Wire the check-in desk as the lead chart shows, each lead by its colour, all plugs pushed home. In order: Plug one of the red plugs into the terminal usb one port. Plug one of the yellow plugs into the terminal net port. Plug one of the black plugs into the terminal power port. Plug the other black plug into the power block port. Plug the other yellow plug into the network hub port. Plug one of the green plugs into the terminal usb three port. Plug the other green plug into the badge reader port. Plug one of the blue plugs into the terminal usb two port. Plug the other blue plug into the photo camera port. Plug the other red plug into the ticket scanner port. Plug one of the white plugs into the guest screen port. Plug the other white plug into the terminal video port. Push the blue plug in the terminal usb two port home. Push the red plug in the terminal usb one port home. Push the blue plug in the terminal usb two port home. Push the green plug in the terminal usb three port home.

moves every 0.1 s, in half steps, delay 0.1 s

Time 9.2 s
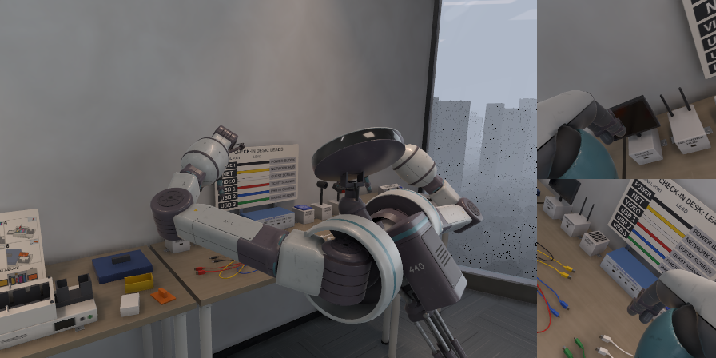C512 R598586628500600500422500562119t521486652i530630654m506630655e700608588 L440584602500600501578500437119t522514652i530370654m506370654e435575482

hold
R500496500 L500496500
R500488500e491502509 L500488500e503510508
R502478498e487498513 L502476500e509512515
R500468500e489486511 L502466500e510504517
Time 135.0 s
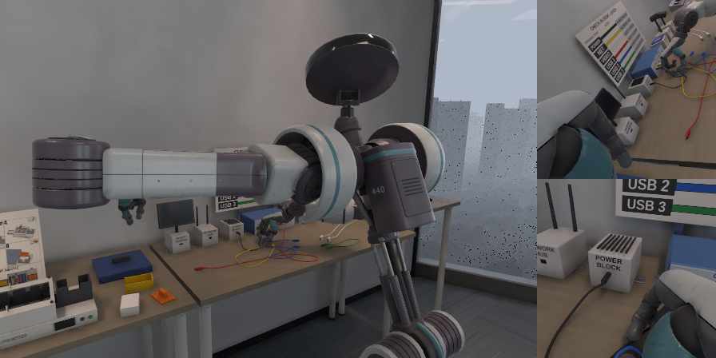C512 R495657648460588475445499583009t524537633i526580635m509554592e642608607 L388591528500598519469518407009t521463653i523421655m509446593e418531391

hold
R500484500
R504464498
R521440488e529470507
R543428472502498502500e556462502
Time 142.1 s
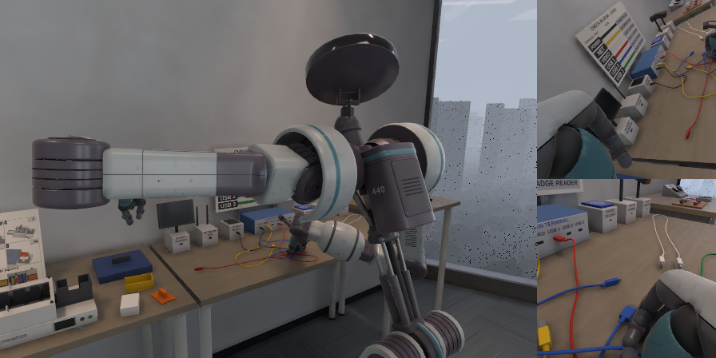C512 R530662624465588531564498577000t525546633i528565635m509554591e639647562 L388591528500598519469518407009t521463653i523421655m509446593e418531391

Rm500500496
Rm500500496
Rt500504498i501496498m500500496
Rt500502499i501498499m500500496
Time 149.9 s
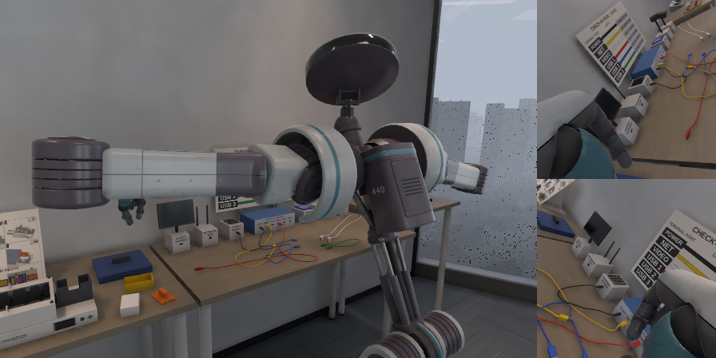C512 R573597651480598507404479520010t524537633i526579635m509554593e701569583 L388591528500598519469518407009t521463653i523421655m509446593e418531391

R588466549503480494500
R570472539
R550484527
R530492517498500496500
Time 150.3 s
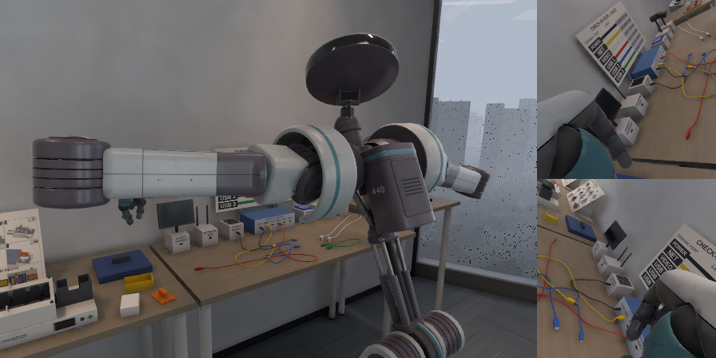C512 R588591660482598508402481507010t524537633i526579635m509554593e701572582 L388591528500598519469518407009t521463653i523421655m509446593e418531391

hold
R504500502
hold
hold
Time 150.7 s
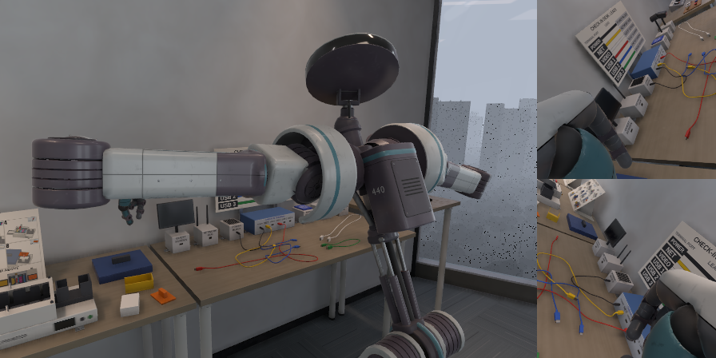C512 R592589662483598507402483507010t524537633i526579635m509554593e701571582 L388591528500598519469518407009t521463653i523421655m509446593e418531391

hold
B498496500
B495490500
B491484500
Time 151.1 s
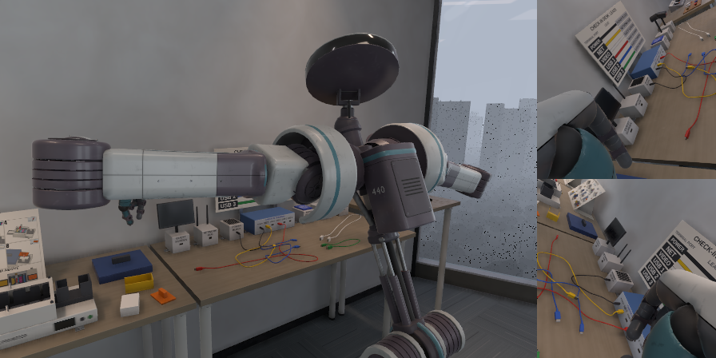C512 R593589662484598507402483507010t524537633i526579635m509554593e702571582 L388591528500598519469518407009t521463653i523421655m509446593e419531391

B488479500
B485474500
B483470500
B482467500
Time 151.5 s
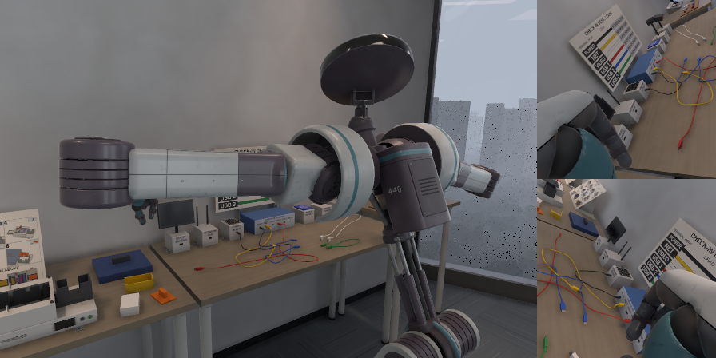C512 R606589663484598507402483507010t524537633i526579635m509554593e716571583 L402591529500598519469518407009t521463653i523421655m509446593e432531392

B481466501
B481465501
B481465500
B481465500
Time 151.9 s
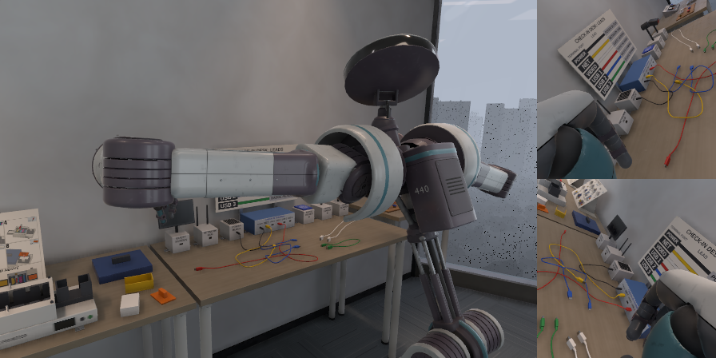C512 R621590664483598507402483507010t524537633i526579635m509554593e728571584 L417591530500598519469518407009t521463653i523421655m509446593e445531393

B482468500
B484471500
B486475500
B489480500
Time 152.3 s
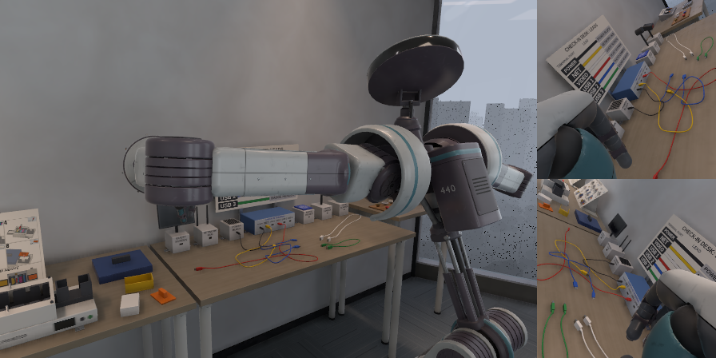C512 R639590666483598507402483507010t524537633i526579635m509554593e748571586 L435590531500598519469518407009t521463653i523421655m509446593e465531395

B492485500
B495491500
hold
hold
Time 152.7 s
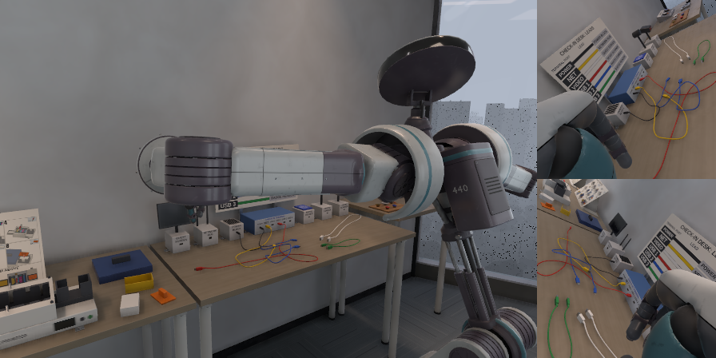C512 R644590666483598507402483507010t524537633i526579635m509554593e752571587 L440590532500598519469517407009t521463653i523421655m509446593e469531395

L498504502
L509506511
L527510527502498500500
L551522549506492501500
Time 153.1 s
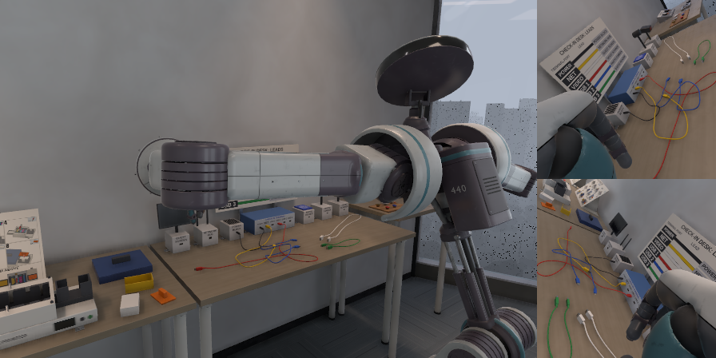C512 R643589666484598507402483507010t524537633i526579635m509554593e752571587 L441592535500598519469518407009t521463653i523421655m509446593e468534396

L570532567510484499500
L575536574512476497500
L573534574515472495500
L570532567517470494500
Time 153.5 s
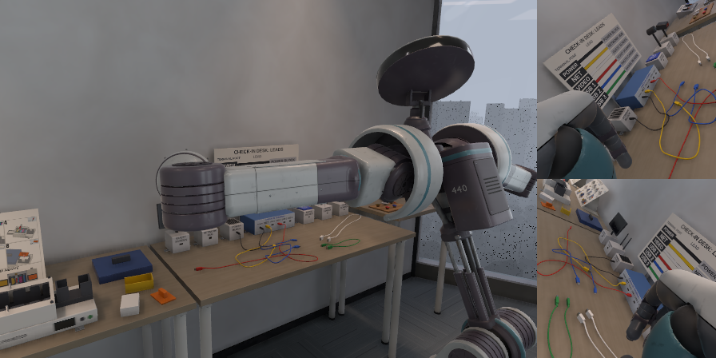C512 R643590666484598507402483507010t524537633i526579635m509554593e752571587 L454598548498597525482524405009t521463653i523421655m509446593e467542399

L564528561515470493500
L559524556513470493500
L557526556513466491500e503610532
L556526558513462487500e512636541
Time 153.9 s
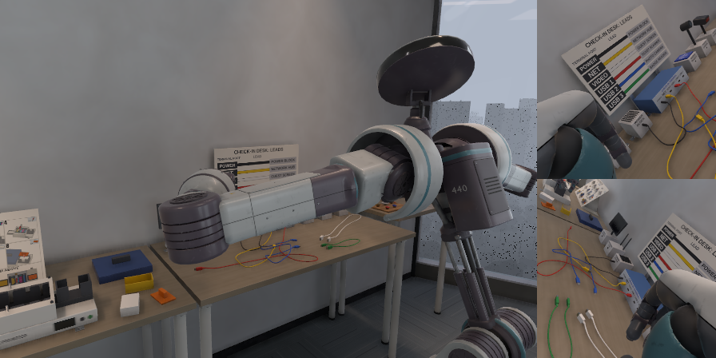C512 R643589666484598507402483507010t524537633i526579635m509554593e752571587 L467604561497594533505533406009t521463653i523421655m509446593e465558404

L558528558514458483500e516636556
L560528560514454481500e515622570
L564530563514450479500e516612582
L562526563516448478500e517602592
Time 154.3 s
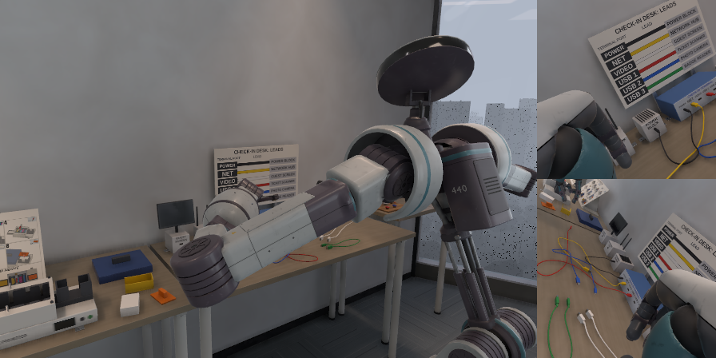C512 R643590666484598507402483507010t524537633i526579635m509554593e752571587 L481611576498591542544539419009t521463653i523421655m509446593e469591420

L560524560517448476500e528604597
L559528556515450473500e552624602
L557526556517452472500e574634606
L557532554517452472500e592632608
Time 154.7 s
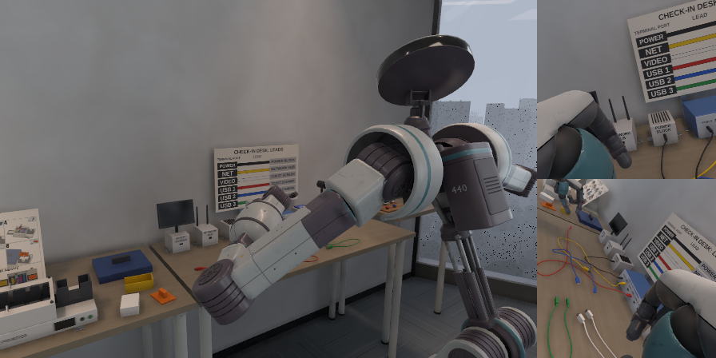C512 R643589666484598507402483507010t524537633i526579635m509554593e752570587 L493616589500585553577534446009t521463653i523421655m509446593e479616441

L559532556517452472500e604622607
L559534556519450470500e614608606
L559540556519450470500e621596599
L558544558519452472500e625582593
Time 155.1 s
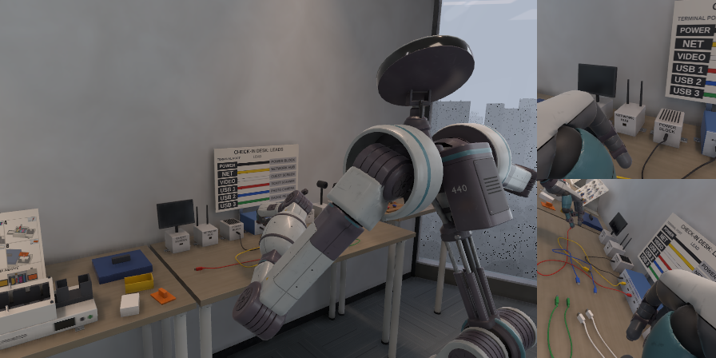C512 R643590666484598507402483507010t524537633i526579635m509554593e752570587 L504622600498578563595521477009t521463653i523421655m509446593e495635458

L556548560521454474500e626568583
L556560560521456474500e627556573
L549568555518464478500e609542555
L534572546511478487500e575526530
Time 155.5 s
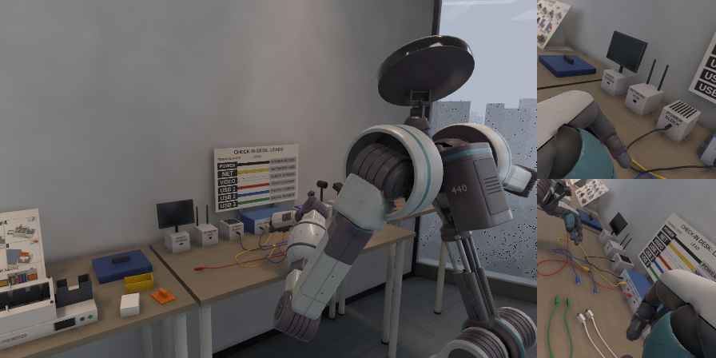C512 R643589666484598507402483507010t524537633i526579635m509554593e752571587 L516634615491567574599500513009t521463653i523421655m509446593e527652478

L517566532505490494500e541514510
L506548519502496498500e518506502
L501528508
L500512502
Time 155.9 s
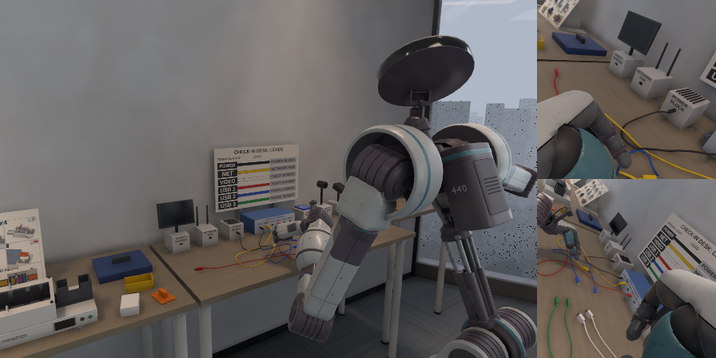C512 R643589666484598507402483507010t524537633i526579635m509554593e752571587 L518644619489566575598497518009t521463653i523421655m509446593e532653480

hold
hold
hold
L493506507500498500500
L486512517500496500500
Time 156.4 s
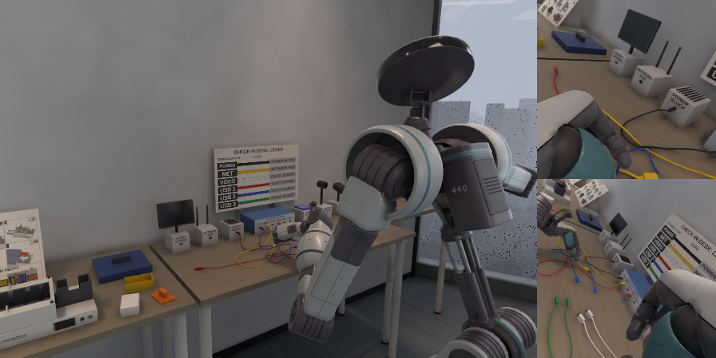C512 R643589666483598507402483507010t524537633i526579635m509554593e752571587 L518645620489565575598497518009t521463653i523421655m509446593e532654479

L475520528500494500500e488490523
L468528535500494502500e461478530
L473536531498494502500e465482525
L484536522e489492513
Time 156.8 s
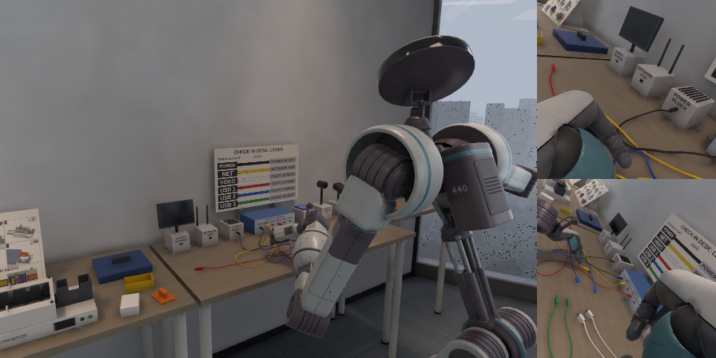C512 R643589666483598507402483507010t524537633i526579635m509554593e752571587 L513649625485565574598497522009t521463653i523421655m509446593e529651484

L495528512e502500504
L499516506
hold
hold
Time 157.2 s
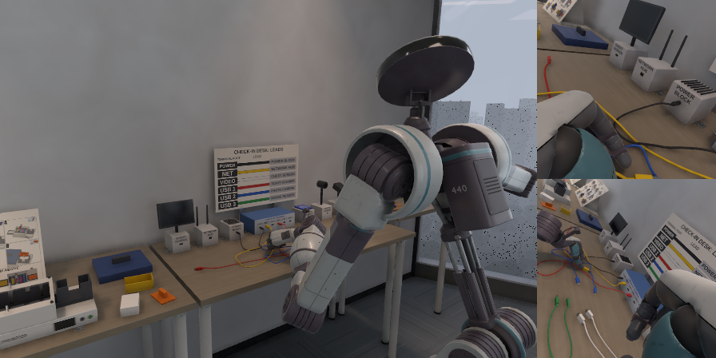C512 R643590666484598507402483507010t524537633i526579635m509554593e752571587 L510655628484566573597498523009t521463653i523421655m509446593e528651485

hold
hold
L500500500
L498502500
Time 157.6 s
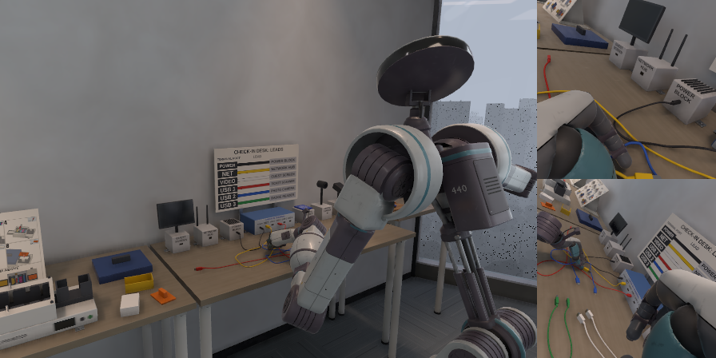C512 R643590666483598507402483507010t524537633i526579635m509554593e752571587 L510655628484566573597498523009t521463653i523421655m509446593e528651485

L496504502
L498506502
L500506500
L500508500
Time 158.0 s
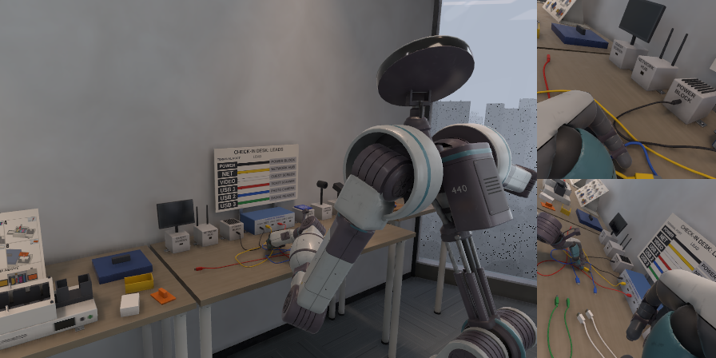C512 R643589666483598507402483507010t524537633i526579635m509554593e752571587 L510656629484566573597498523009t521463653i523421655m509446593e528651485

L500506500
L500506500
L500508500
L500508500
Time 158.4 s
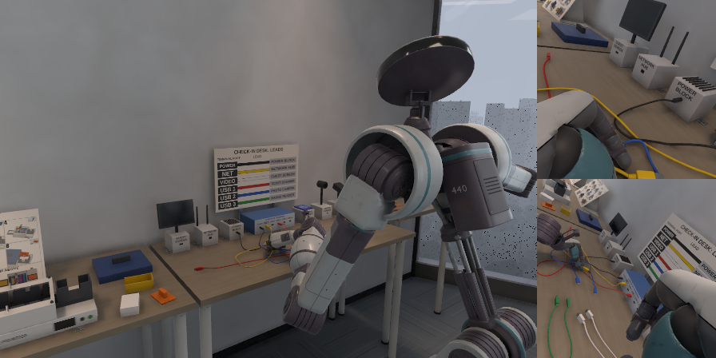C512 R643589666483598507402483507010t524537633i526579635m509554593e752571587 L510657629484566573597498523009t521463653i523421655m509446593e528651485

L500500500
hold
hold
hold
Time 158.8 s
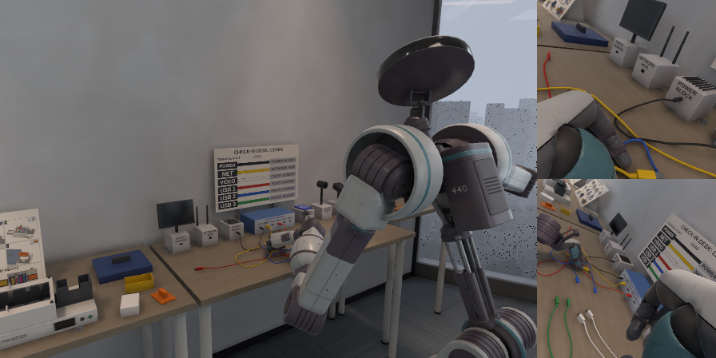C512 R643590666483598507402483507010t524537633i526579635m509554593e752571587 L510658629484566574597497523008t522463653i523421655m509446593e529651485

L500500500t499501500
hold
L500500502t498501500
L499500506
L499500508
L499500510
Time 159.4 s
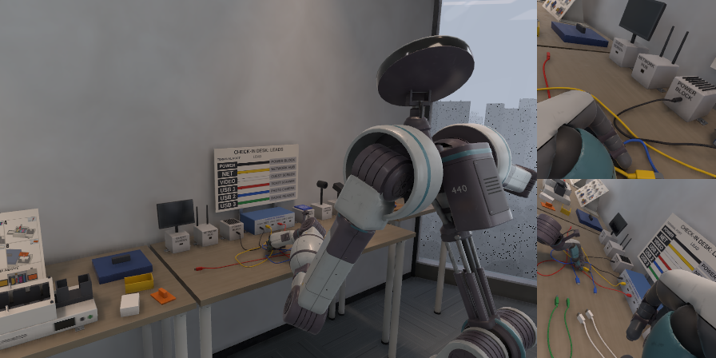C512 R643589666483598507402483507010t524537633i526579635m509554593e752571587 L510657629484566573597497523008t521463653i523421655m509446593e529651486

L499500510
L499500510
L499500510t500501501
L499500510
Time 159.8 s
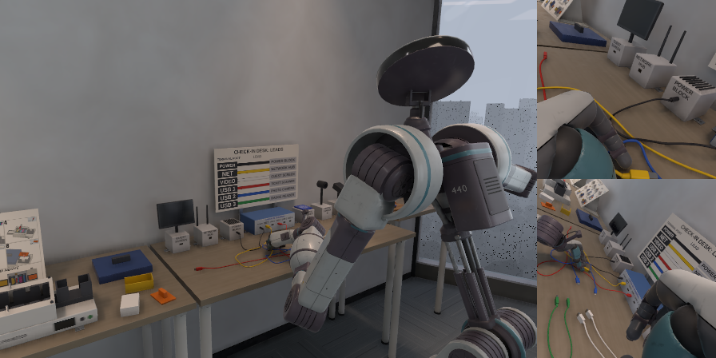C512 R643589666483598507402483507010t524537633i526579635m509554593e752571587 L510657631484566573597497523009t520463653i523421655m509446593e529650487

L499502508t501501500
L500504504t501500500
L500506500
L500506500
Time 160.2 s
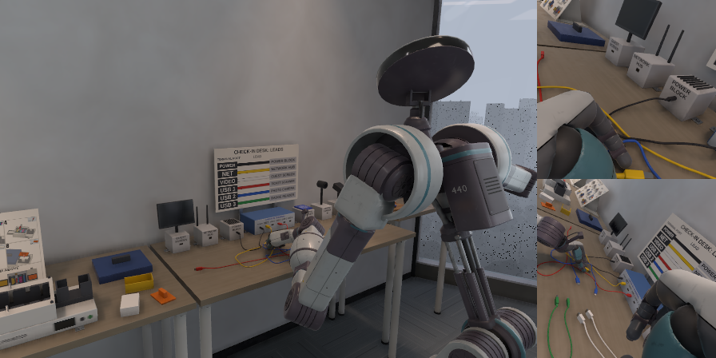C512 R643589666483598507402483507010t524537633i526579635m509554593e752571587 L510657633484566573597497523009t521463653i523421655m509446593e529650489

L500506500
L500500500
hold
hold
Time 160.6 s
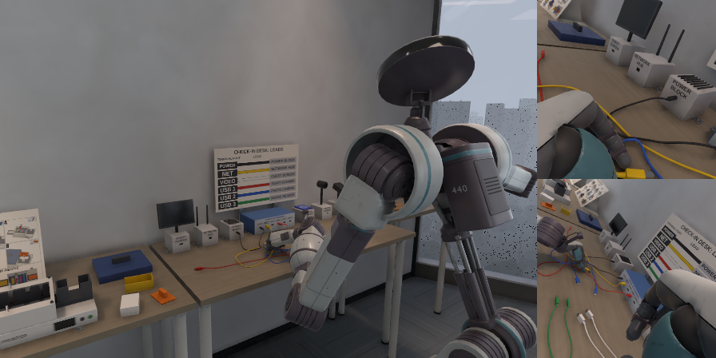C512 R643589666483598507402483507010t524537633i526579635m509554593e752571587 L510658632485566574597497523009t522463654i523421655m509446593e530650488

hold
hold
hold
L500502502t498500499
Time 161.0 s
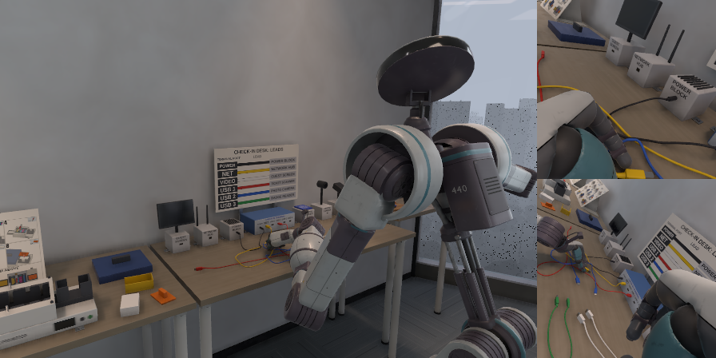C512 R643589666483598507402483507010t524537633i526579635m509554593e752571587 L510658632484566573597497523009t522463654i523421655m509446593e530650488

hold
hold
hold
Lt498500500
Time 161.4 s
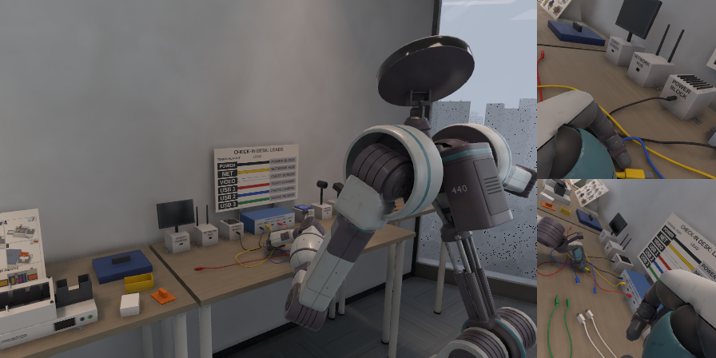C512 R643589666483598507402483507010t524537633i526579635m509554593e752571587 L510658633484566573597497523009t522463653i523421655m509446593e530650489

hold
hold
L500504502t499499500i500503500
L500506502t500496500i501505500
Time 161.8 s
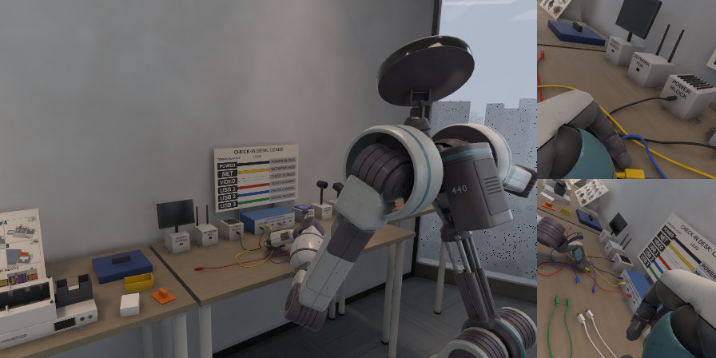C512 R643589666483598507402483507010t524537633i526579635m509554593e752571587 L510658633484566574597497523008t522463653i523422655m509446593e530650489

L498508502
L498510502i500505500
Lt498496500i500505500
L500508502500500500500i500505500
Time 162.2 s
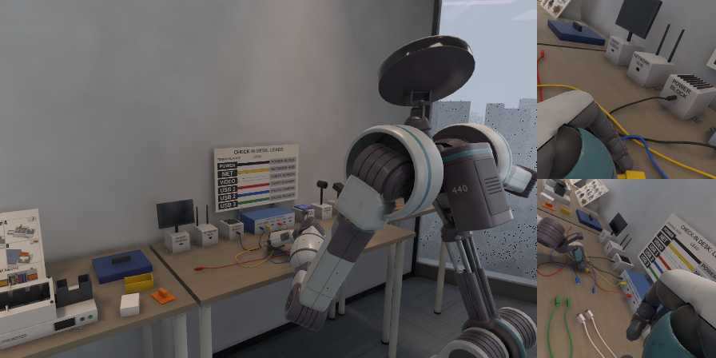C512 R643589666483598507402483507010t524537633i526579635m509554593e752571587 L510658633484566574597497523004t523461653i524426655m509446593e530650488

Lt498496500i501506500
Lt498498500i500503500
Lt498493498i501508497m500500499
Lt499486496i502515495m500500496
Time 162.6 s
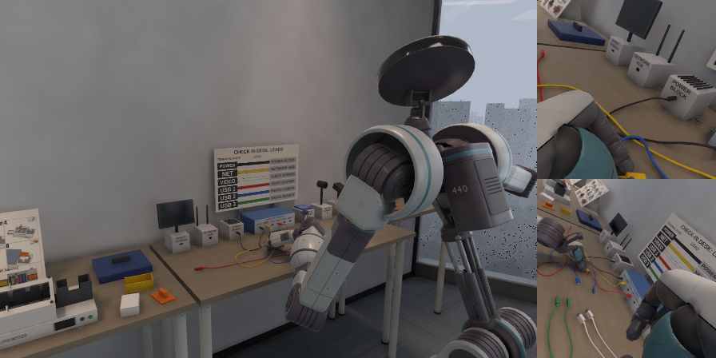C512 R643589666483598507402483507010t524537633i526579635m509554593e752571587 L510658633484565574597497523001t523459654i524430656m509446593e530651488

Lt500481494i504519493
L498508502m500500496
Li503518493m500500496
L496504502m500500496
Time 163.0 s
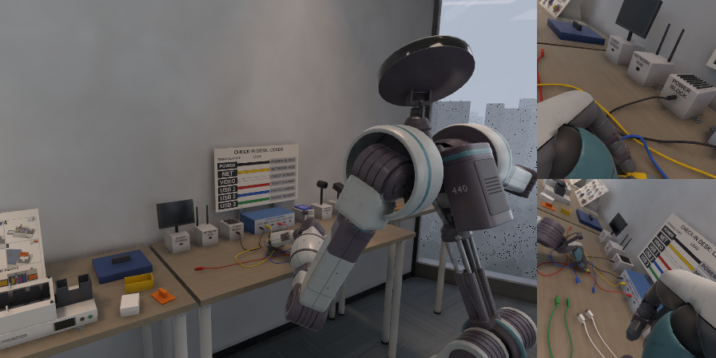C512 R643589666483598507402483507010t524537633i526579635m509554593e752571587 L510658633485565574597497523000t524458653i527431655m509446588e530651488

L496500502m500500496
L494490499
L492480497m500500496
L492468495t500487497i502513496m500500496
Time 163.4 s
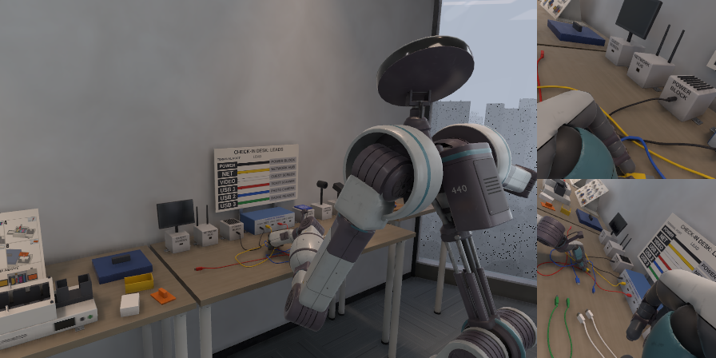C512 R643590666483598507402483507010t524537633i526579635m509554593e752571587 L509657632485566574597497523000t523458653i525431655m509446584e530651488

L492464495t499491498i501508498e487494505
L492468495i501509497m500499497e487492505
L492478497e492494503
Le496498502
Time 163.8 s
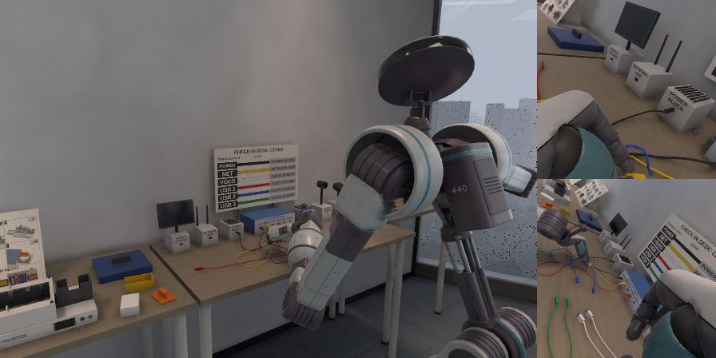C512 R643589666483598507402483507010t524537633i526579635m509554593e752571587 L508650631485566574597497523000t522458654i524430656m509445579e528649489

L498496500
hold
hold
hold
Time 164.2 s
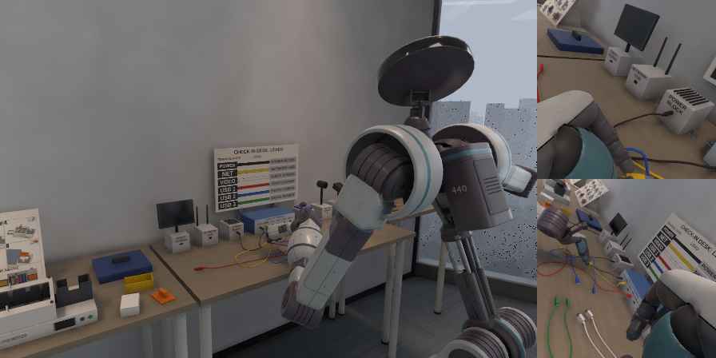C512 R643589666483598507402483507010t524537633i526579635m509554593e752571587 L507649631485566574597497523000t522458654i524430655m509445579e527649489

hold
L498492498t501490497i502511497
L498478496t501487496i502513496
L496458496
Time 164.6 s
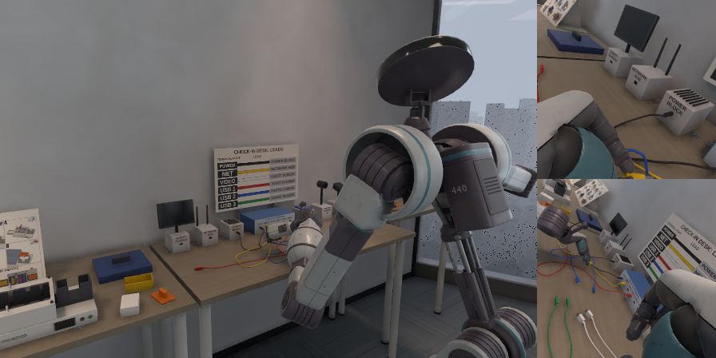C512 R643589666483598507402483507010t524537633i526579635m509554593e752571587 L507648631484566574597497523000t522458654i524430656m509445579e527649489

L493440493i502514495e484490515
L485424486e476484516
L478418482t501486496i502515495e473484513
L468420475e469484507
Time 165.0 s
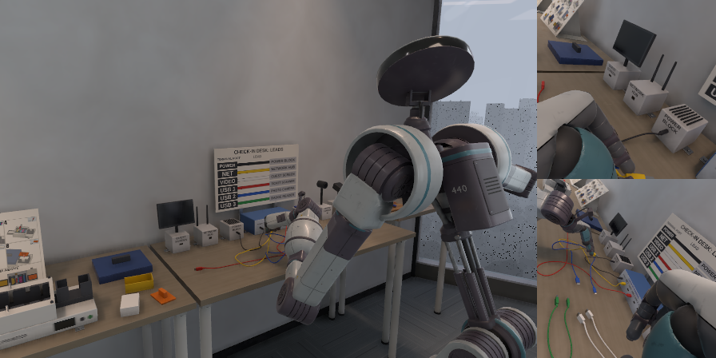C512 R643589666483598507402483507010t524537633i526579635m509554593e752571587 L505634629484566574597497523000t522458654i524431655m509445578e524647491

L459430468t501487496i502513495e466484497
L448436461e461484486
L440446456e458484478
L435460449e457488466
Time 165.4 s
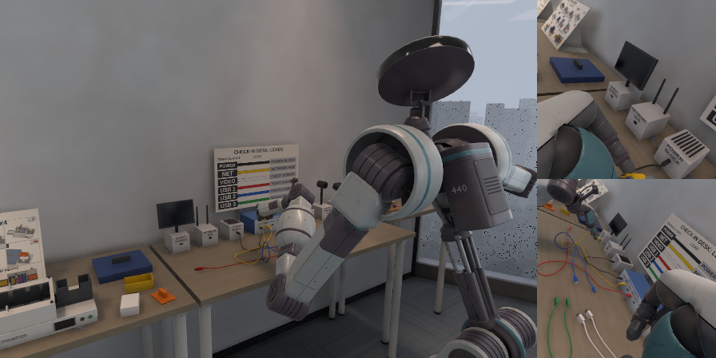C512 R643589666483598507402483507010t524537633i526579635m509554593e752571587 L495618621485566574597497523000t522458654i524431655m509445578e517644491

L431466449e458488460
L429474447e458486454
L431478449e463486452
L448486461e474490461
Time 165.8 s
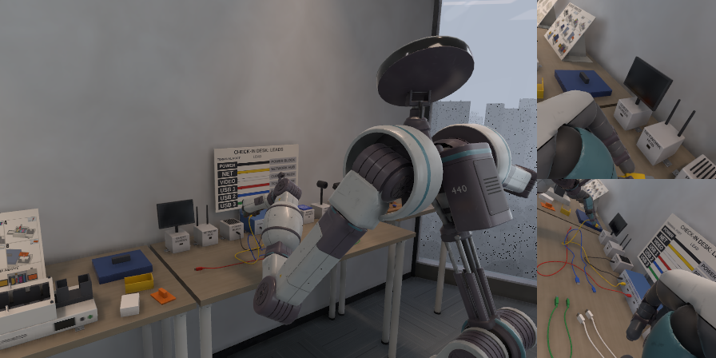C512 R643589666483598507402483507010t524537633i526579635m509554593e752571587 L478611608485566574597497523000t522458653i524431655m509445578e506640479

L468494477e484494476
L487498491e493496489
L498498498500498500500
hold
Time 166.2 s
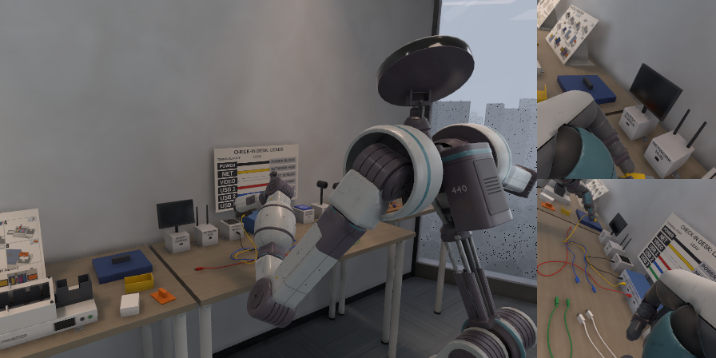C512 R643589666483598507402483507010t524537633i526579635m509554593e752571587 L474610605485566574597497523000t522458653i524431655m509445578e504640476

L500500500
hold
hold
L494504499
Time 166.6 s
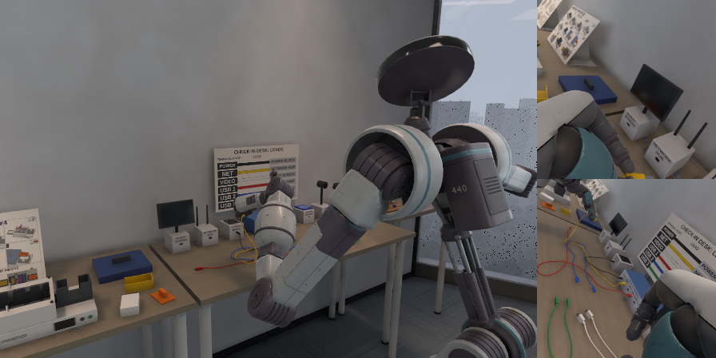C512 R643589666483598507402483507010t524537633i526579635m509554593e752571587 L474610605484566574597497523000t522458653i524431655m509445578e504640476

L488508497
L477512494
L463518490
L449526489e483494466
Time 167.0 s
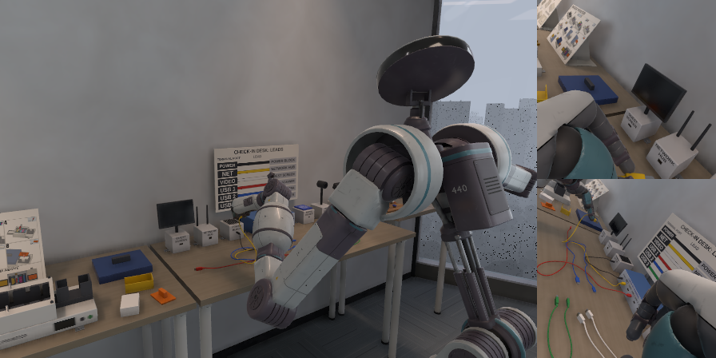C512 R643590666483598507402483507010t524537633i526579635m509554593e752571587 L470612604484566574597497523000t522458653i524431655m509445578e503640474

L439536488
L427546489t502486495i503514495
L420556492500500498500t502483495i503517494e487494465
L427558503501496488500t502481494i503519493e493496487
